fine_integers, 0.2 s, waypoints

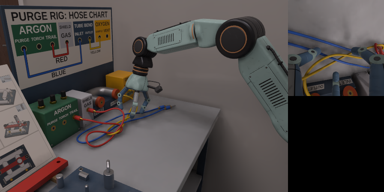R 571 -71 37, 11 21 -97, 45 86 24, 81, tips 0 -48 147, 42 24 147, -42 24 146. Base. Camera 142 628 419, 44 -82 -36, -88 -48 2
57096,-7110,3717,7284,29745,3551,8087,0,-4836,14667,4225,2407,14664,-4208,2376,14637,0,0,0

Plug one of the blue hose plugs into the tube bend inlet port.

57208,-7124,3113,7282,29741,3550,8095,0,-4859,14668,4183,2379,14626,-4183,2387,14618,7,0,-1
